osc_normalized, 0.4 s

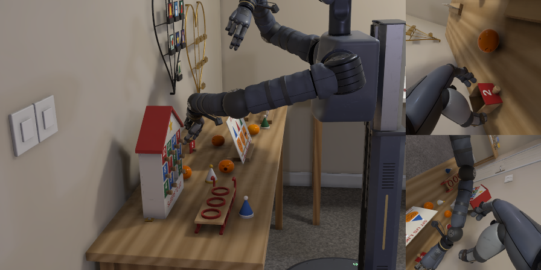R 398 -150 432, 42 0 -91, 1 100 0, 72, tips 15 3 125, 23 90 125, 6 90 126, -10 40 66, -22 39 60. L 589 -209 56, 48 -14 -87, 28 96 0, 65, tips 15 -7 124, 24 -87 125, 6 -87 126, -10 -40 66, -21 -39 59. Base. Camera 347 1759 667, 9 -95 -29, -100 -8 -4

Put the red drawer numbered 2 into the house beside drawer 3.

[0.000, 0.000, 0.000, 0.000, 0.000, 0.000, -0.51, 0.000, 0.000, 0.000, 0.000, 0.000, 0.000, 0.000, 0.000, 0.000, 0.000, 0.000, 0.000, 0.000, 0.000, 0.000, -0.001, 0.002, -0.129, 0.000, 0.000, 0.000, -0.10, 0.001, -0.031, 0.000, 0.000, 0.045, 0.000, 0.000, 0.042, 0.000, 0.000, 0.000, 0.000, 0.000, 0.000, 0.000, 0.000, 0.000, 0.000]
